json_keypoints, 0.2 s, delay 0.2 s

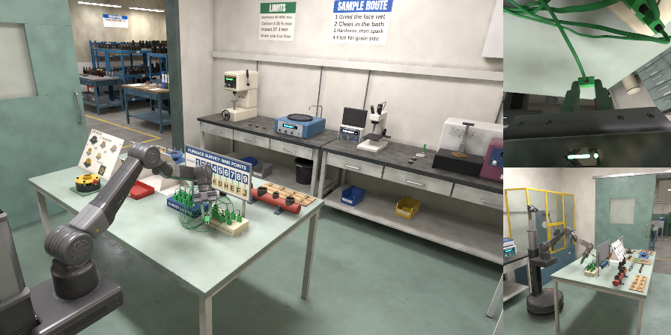R 675 -57 126, -34 -44 -83, 64 -76 14, 24. Base. Camera -323 -1086 948, 74 57 -36, 62 -78 4
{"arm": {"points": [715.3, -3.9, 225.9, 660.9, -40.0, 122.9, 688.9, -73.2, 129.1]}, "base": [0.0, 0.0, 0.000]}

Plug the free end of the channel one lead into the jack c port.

{"arm": {"points": [742.5, -4.9, 284.9, 730.5, -24.9, 166.8, 739.1, -42.6, 170.6]}}
